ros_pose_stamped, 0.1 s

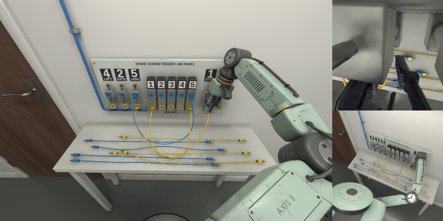R 734 -208 187, 3 23 -97, 2 -97 -22, 23. Base. Head 0 38. Camera 243 0 560, 79 0 -61, 0 -100 0
pose: {position: {x: 0.7342, y: -0.2084, z: 0.1869}, orientation: {x: -0.993, y: -0.010, z: -0.017, w: 0.113}}
gripper: {position: 0.0231}
base: {forward: 0.0000, left: 0.0000, turn_left: 0.000}
head: {pan: 0.000, tilt: 0.661}

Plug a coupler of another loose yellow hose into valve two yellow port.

pose: {position: {x: 0.7226, y: -0.2181, z: 0.2048}, orientation: {x: -0.994, y: 0.019, z: -0.020, w: 0.106}}
base: {forward: 0.0001, left: 0.0000, turn_left: 0.000}
